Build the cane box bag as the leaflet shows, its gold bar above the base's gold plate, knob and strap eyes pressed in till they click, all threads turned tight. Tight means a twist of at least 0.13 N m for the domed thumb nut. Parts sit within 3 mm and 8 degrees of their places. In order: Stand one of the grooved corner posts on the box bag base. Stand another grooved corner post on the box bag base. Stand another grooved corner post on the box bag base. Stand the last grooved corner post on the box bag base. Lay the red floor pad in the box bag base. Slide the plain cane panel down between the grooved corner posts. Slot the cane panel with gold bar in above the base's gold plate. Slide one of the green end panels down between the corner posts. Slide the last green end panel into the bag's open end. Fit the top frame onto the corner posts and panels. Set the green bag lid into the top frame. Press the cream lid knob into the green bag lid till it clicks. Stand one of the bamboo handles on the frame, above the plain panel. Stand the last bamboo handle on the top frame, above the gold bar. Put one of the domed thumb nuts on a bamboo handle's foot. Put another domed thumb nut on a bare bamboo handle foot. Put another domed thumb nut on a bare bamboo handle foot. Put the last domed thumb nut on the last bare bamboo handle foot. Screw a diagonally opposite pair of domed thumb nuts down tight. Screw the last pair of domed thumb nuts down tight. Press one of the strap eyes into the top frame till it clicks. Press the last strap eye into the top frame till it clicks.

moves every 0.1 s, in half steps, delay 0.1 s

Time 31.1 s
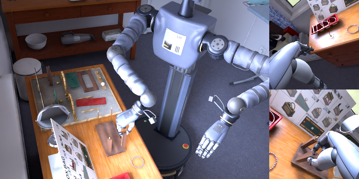C542 R514770466496600503407498463007t516530624i516558626m507545563r490543556l478542551e499708544 L605746439500600500573500568096t515512623i521394624m504394625r487393622l472396602e691683496

R501516502e504520505
R500508500e503512503
R500506500t500509498i501492498
R500506500
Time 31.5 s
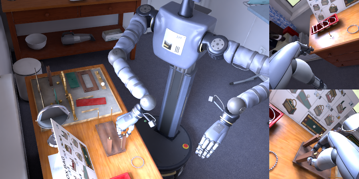C542 R514772466496600503407498463007t516530624i516558626m507545563r490543556l478542551e500712544 L605746439500600500573500568096t515512623i521394624m504394625r487393622l472396602e691683496

R498508501
R499504503497500493500
R499502503494500485500
R498502501
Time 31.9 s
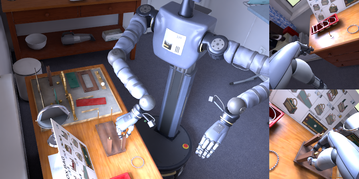C542 R514773466501600501407502463007t515530624i516559626m507545563r490543556l478542551e498713546 L605746439500600500573500568096t515512623i521394624m504394625r487393622l472396602e691683496

hold
hold
hold
Rt500505499i501495499
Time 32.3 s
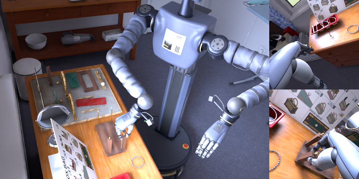C542 R514773466502600501407503463007t515530624i516559626m507545563r490543556l478542551e497713546 L605746439500600500573500568096t515512623i521394624m504394625r487393622l472396602e691683496

Rt500499500i500499500
Rt500498500i500501500
Rt500497500i499503500
Rt500497500i499504500
Rt500493500i499510499m500500502r500499502l500500501
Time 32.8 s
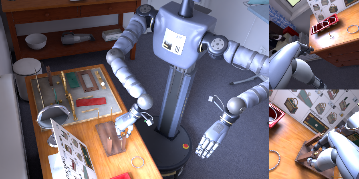C542 R514774466503600501407503463012t515527625i515562626m507545563r490543556l478542551e497713546 L605746439500600500573500568096t515512623i521394624m504394625r487393622l472396602e691683496

Rt500492500i500512499m500501504r500500504l501497503
Rt500496500i500509499m500500505r500499504l500498503
Ri500504500m499498507r500500504l501497504
Rm499498507l501500505
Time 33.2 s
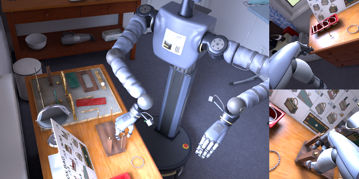C542 R514774466503600501407503463023t515521625i515573625m507544569r490542561l478539555e497713546 L605746439500600500573500568096t515512623i521394624m504394625r487393622l472396602e691683496

R500484500i500499500r500500502l501500504
R498454501i500499500r500500502
R491434508l500500501
R481434521r500499501e463468511
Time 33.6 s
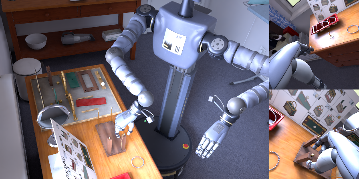C542 R513765467503600500407503463022t515521625i515573626m506543574r490542564l479539559e495710546 L605746439500600500573500568096t515512623i521394624m504394625r487393622l472396602e691683496

R462446538r500499501e445470528
R442458557e428480546
R428470570r500499501e420488562
R423480574500500500500e422490572
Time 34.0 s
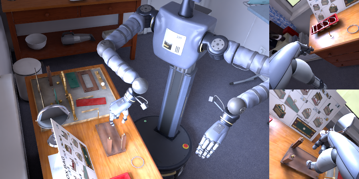C542 R502755478502600500407502462022t515521625i515573626m506543574r490541565l478539559e480705556 L605746439500600500573500568096t515512623i521394624m504394625r487393622l472396602e691684496

R422488577r500499501e430494576
R424494576e436494580
R426496575e442494583
R424496576501500502500e448492587
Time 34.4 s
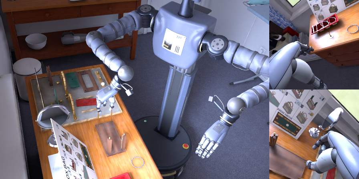C542 R485753495502600500407502462022t515521625i515573626m506543574r490540566l478539559e465703574 L605746439500600500573500568096t515512623i521394624m504394625r487393622l472396602e691684496

R424500576e454492591
R424502576e461492593
R424504576e467492597
R423504574e474490598
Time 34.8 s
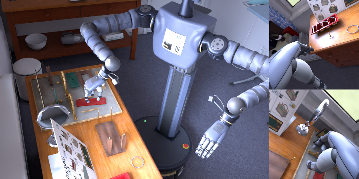C542 R468754512501600500407501462022t515521625i515573626m506543574r490540566l478539559e457702595 L605746439500600500573500568096t515512623i521394624m504394625r487393622l472396602e691684496

R423504574e481488597
R424506576e488490599
R426506575e494488594
R426506575e500484591
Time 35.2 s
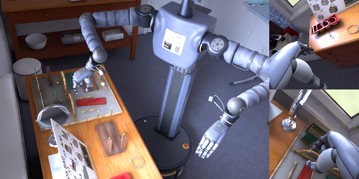C542 R452755528501600500407501462022t515521625i515573626m506543574r490540566l478539559e454699616 L605746439500600500573500568096t515512623i521394624m504394625r487393622l472396602e691683496

R424508576e505484589
R424510576501500502500e510486585
R423510574e513484577
R425510573
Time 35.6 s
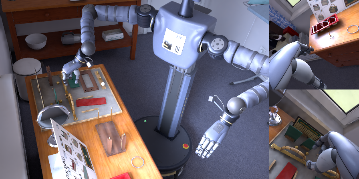C542 R435757545501600500407501462022t515521625i515573626m506543574r490540566l478539559e456696634 L605746439500600500573500568096t515512623i521394624m504394625r487393622l472396602e691683496

R426510575
R426512575
R423514574498500501500
R423516574
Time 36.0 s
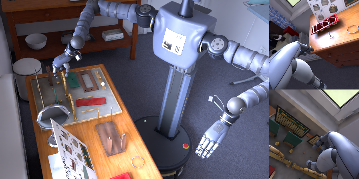C542 R419760561501600500407501462022t515521625i515573626m506543574r490540566l478539559e460693647 L605746439500600500573500568096t515512623i521394624m504394625r487393622l472396602e691683496

R426516575
R427518573501500502500
R436520564
R450524550
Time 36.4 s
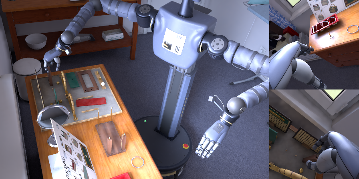C542 R403764577500600500408500462022t515521625i515573626m506543574r490540566l478539559e463691654 L605746439500600500573500568096t515512623i521394624m504394625r487393622l472396602e691683496

R468520531
R488510512
R499502503
hold
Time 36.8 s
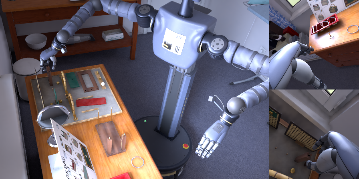C542 R399767581500600500407500462022t515521625i515573626m506543574r490540566l478539559e463692654 L605746439500600500573500568096t515512623i521394624m504394625r487393622l472396602e691683496

hold
R500516500
R499532498
R501536497
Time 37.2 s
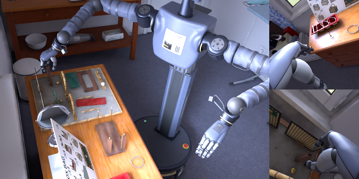C542 R399770581500600500407500462022t515521625i515573626m506543574r490540566l478539559e463692653 L605746439500600500573500568096t515512623i521394624m504394625r487393622l472396602e691683496

R500530500
R500518500
hold
hold
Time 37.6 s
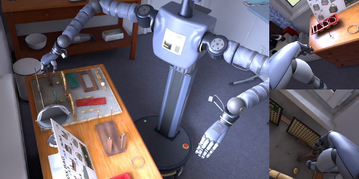C542 R399774581500600500407500462022t515521625i515573626m506543574r490540566l478539559e462694652 L605746439500600500573500568096t515512623i521394624m504394625r487393622l472396602e691683496

hold
Rt500506500i500494500
hold
Rt500505500i500494500
Rt500505500i500494500
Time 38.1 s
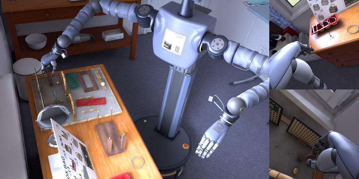C542 R399774581500600500407500462014t515526625i515568626m506543574r490540566l478539559e462694652 L605746439500600500573500568096t515512623i521394624m504394625r487393622l472396602e691683496

Rt500505500i500494500
Rt500505500i501493500
Rt500505500i501493500
Rt500501499i500497499
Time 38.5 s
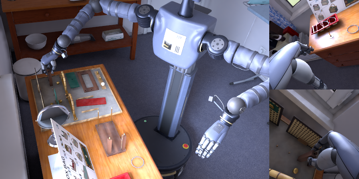C542 R399774581500600500407500462006t515531625i516561626m506543574r490540566l478539559e462694652 L605746439500600500573500568096t515512623i521394624m504394625r487393622l472396602e691683496

Rt500505498i500494498r500500499
Rt500509497i501491497m500500497r500500497l501500497
Ri501492498
Rt501509498m500500497r500500497
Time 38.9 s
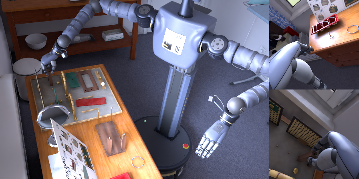C542 R399774581500600500407500462006t515531624i516560626m506544572r490540563l479539557e462694652 L605746439500600500573500568096t515512623i521394624m504394625r487393622l472396602e691683496

Rm500500497r500500497l501500498
Ri501492497m500500497l501501498
Rm500500497r500500497l500501498
R500488500
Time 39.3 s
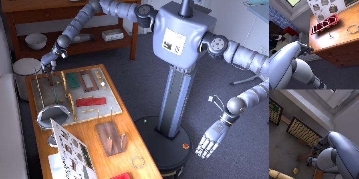C542 R399774581500600500407500462005t515531624i516560626m506544568r490540560l479540554e462694652 L605746439500600500573500568096t515512623i521394624m504394625r487393622l472396602e691683496

R500468500t501508498m500500497r500501497l500500498
R508446494500498500500
R522428484500494500500m500500497l500501498
R540424472500486500500
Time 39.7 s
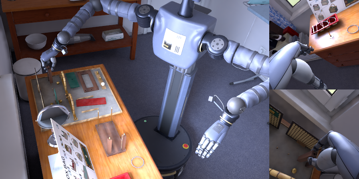C542 R401764579500600500408500460006t515531624i516560625m506544565r490541558l479540552e464691655 L605746439500600500573500568096t515512623i521394624m504394625r487393622l472396602e691683496

R557436456500476500500m500501498r500501499l500501499
R570450446500468500500
R577458441499464498500
R579466440499460498500
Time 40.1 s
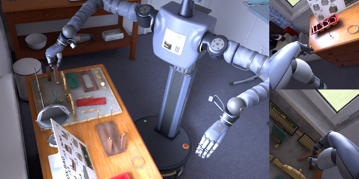C542 R416751568499600500419499441006t515531624i516560625m506545563r490542557l478541551e465689657 L605746439500600500573500568096t515512623i521394624m504394625r487393622l472396602e691683496

R580472438500458500500
R580476438500456500500
R581478439499454498500
R583480439499454498500e483500470
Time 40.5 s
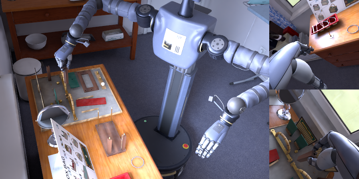C542 R433746555499600500443500418006t515531624i516560625m506545563r490542557l478541551e463690653 L605746439500600500573500568096t515512623i521394624m504394625r487393622l472396602e691683496

R582482437500454500500e481500460
R582484437500452500500e480500458
R584486438502452499500e480504452
R582486437500454500500
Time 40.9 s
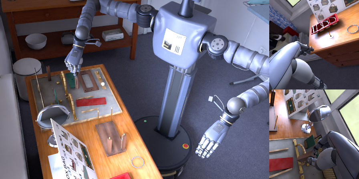C542 R451742541499600500476500403006t515531624i516560625m506545563r490542557l478541551e459690644 L605746439500600500573500568096t515512623i521394624m504394625r487393622l472396602e691683496

R582488437499454498500
R582488437499456498500
R582488437500458500500
R584490436500460500500
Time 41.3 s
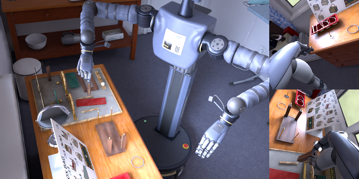C542 R469740527499600500509500400006t515531624i516560625m506545563r490542557l478541551e455692629 L605746439500600500573500568096t515512623i521394624m504394625r487393622l472396602e691684496

R584492436500462500500
R581492439499468498500e496502415
R577494441499474498500e501498415
R566498450500480500500
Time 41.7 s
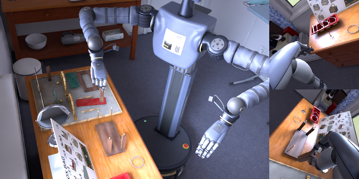C542 R487738513500600500533500406006t515531624i516560625m506545563r490542557l478541551e453693611 L605746439500600500573500568096t515512623i521394624m504394625r487393622l472396602e691683496

R550502464
R530504478
hold
hold
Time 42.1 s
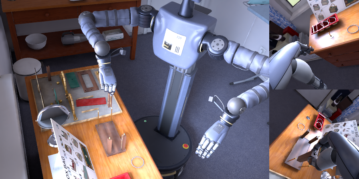C542 R494739507499600500538501407006t515531624i516560625m506545563r490542557l478541551e454694603 L605746439500600500573500568096t515512623i521394624m504394625r487393622l472396602e691684496

hold
hold
R508504503
R516508506
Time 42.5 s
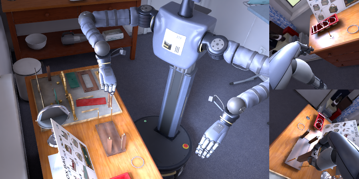C542 R495739508499600500537500407006t515531624i516560625m506545563r490542557l478541551e454694603 L605746439500600500573500568096t515512623i521394624m504394625r487393622l472396602e691684496

R514508507
R508504503
R505504502501498497500
hold
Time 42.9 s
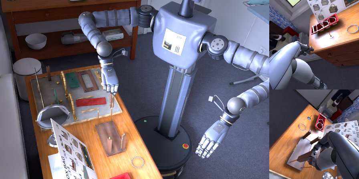C542 R497740509500600500538500407006t515531624i516560625m506545563r490542557l478541551e454695603 L605746439500600500573500568096t515512623i521394624m504394625r487393622l472396602e691684496

R500504500500500500500
R500504500
R501506502
R501508502
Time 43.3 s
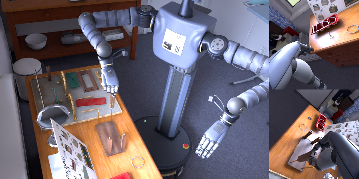C542 R497741509500600500538500407006t515531624i516560625m506545563r490542557l478541551e454695603 L605746439500600500573500568096t515512623i521394624m504394625r487393622l472396602e691684496

R500508500
R500508500
hold
hold
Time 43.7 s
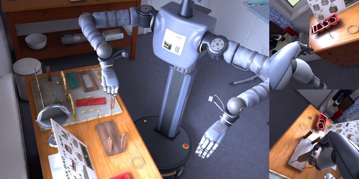C542 R497743509500600501538500407006t515531624i516560625m506545563r490542557l478541551e454696603 L605746439500600500573500568096t515512623i521394624m504394625r487393622l472396602e691684496

hold
R500522500
R500546500498500501500
R500562500496500502500
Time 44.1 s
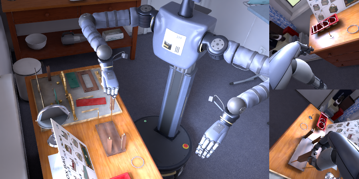C542 R497748509500600500538500407006t515531624i516560625m506545563r490542557l478541551e455699603 L605746439500600500573500568096t515512623i521394624m504394625r488393622l472396602e691684496

R498568501496500502500
R498574501496500502500e504526505
R500572500496500502500
R503564501496500502500
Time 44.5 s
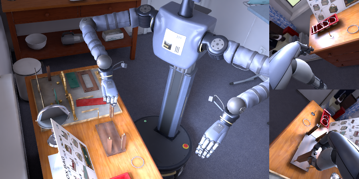C542 R497763509499600498538498408006t515531624i516560625m506545563r490542557l478541551e456705604 L605746439500600500573500568096t515512623i521394624m504394625r487393622l472396602e691683496

R501554502496500502500
R500534500
R500518500
R500512500
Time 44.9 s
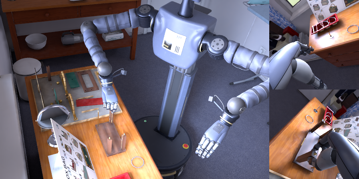C542 R497772509498600496538497408006t515531624i516560625m506545563r490542557l478541551e457709604 L605746439500600500573500568096t515512623i521394624m504394625r487393622l472396602e691683496

R500510500
R499506498507500497500
R499502498513500494500
R499500498509500496500
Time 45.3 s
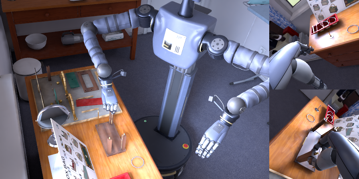C542 R497773509500600501538501408006t515531624i516560625m506545563r490542557l478541551e457709602 L605746439500600500573500568096t515512623i521394624m504394625r487393622l472396602e691683496

hold
Rt501509498i501493498r499501500
hold
hold
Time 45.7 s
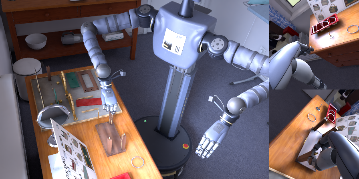C542 R497773509501600502538502407006t515532624i516560625m506545563r490542557l478541551e457709602 L605746439500600500573500568096t515512623i521394624m504394625r487393622l472396602e691683496

hold
Rt501504499i501496499
Rt500501500i500501500
Rt500499500i500502500
Rt500497500i499503500
Rt500496500i499503500
Rt500493500i499508500m500500502r500500502l500500502
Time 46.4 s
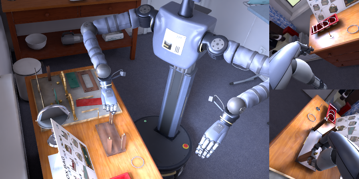C542 R497773508501600502538502407011t515528625i515563626m506545563r489542557l478541551e457709602 L605746439500600500573500568096t515512623i521394624m504394625r487393622l472396602e691683496

Rt500493500i500509500m500499506r501497503l500499504
Rm500500505r500498506l500499502
Rm500498505r500499505l501498503
Rm500499505r500500504l501499503
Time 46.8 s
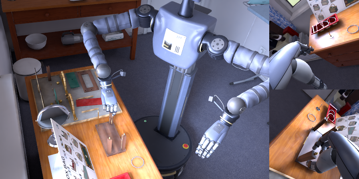C542 R497773508501600502538502407021t515522625i515572626m506544569r490540563l478540555e457709602 L605746439500600500573500568096t515512623i521394624m504394625r487393622l472396602e691683496

Rm500499504l501499503
Rr500500502
R500484500m500501502l500500502
R500454500r500500501
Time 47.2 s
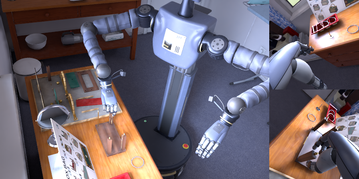C542 R497772508501600502538502408022t515521625i515572626m506543573r490540565l479539558e457708602 L605746439500600500573500568096t515512623i521394624m504394625r487393622l472396602e691683496

R494434507500502500500
R481434517500504500500
R463444531500510500500
R440456547500518500500e489466566
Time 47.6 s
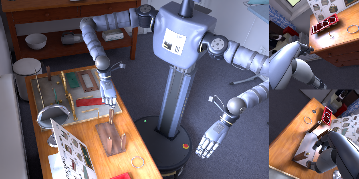C542 R493759512500600502534502406022t515521625i515572626m506544574r490540566l478539559e455702607 L605746439500600500573500568096t515512623i521394624m504394625r487393622l472396602e691683496

R426468560500526500500e492468584
R421480564500532500500e499478590
R421490564502534499500e505482583
R421494564502536499500
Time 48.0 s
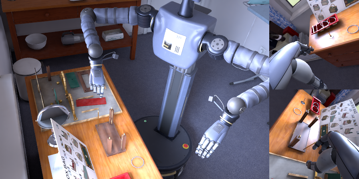C542 R476754526501600502512502401022t515521625i515572626m506544574r490540566l478539559e454697626 L605746439500600500573500568096t515512623i521394624m504394625r487393622l472396602e691684496

R419496565501538502500
R419500565501540502500
R419504565501542502500
R419506565501542502500
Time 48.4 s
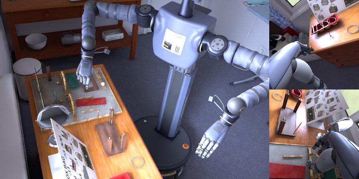C542 R458754540501600502482502402022t515521625i515572626m506544574r490540566l478539559e458694642 L605746439500600500573500568096t515512623i521394624m504394625r487393622l472396602e691684496

R419506565500542500500
R421506564500544500500
R421508564501544502500
R421510564501542502500
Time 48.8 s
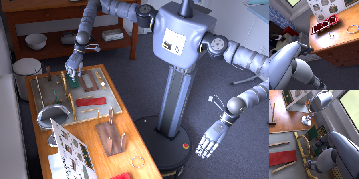C542 R441755554501600501451502413022t515521625i515572626m506544574r490540566l478539559e463691653 L605746439500600500573500568096t515512623i521394624m504394625r488393622l472396602e691683496

R419510565501542502500
R419510565499542503500
R421512564499540503500
R421514564500538500500
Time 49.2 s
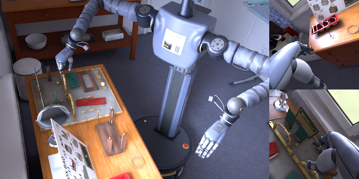C542 R423757568500600500426500432022t515521625i515572626m506544574r490540566l478539559e466689659 L605746439500600500573500568096t515512623i521394624m504394625r487393622l472396602e691684496

R421516564500536500500
R421516564501534502500
R423518563501530502500
R424522561501526502500
